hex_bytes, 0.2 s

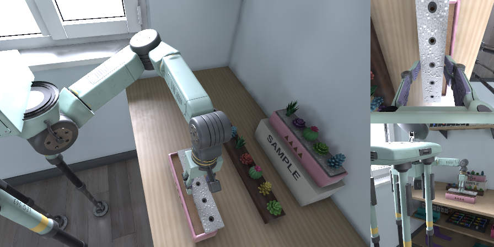R 63 564 261, 0 100 0, -95 0 -30, 54. Base. Camera 1423, 3 75 66, 100 -4 0

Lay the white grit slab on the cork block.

7F083B8108498247FF9E7800800800
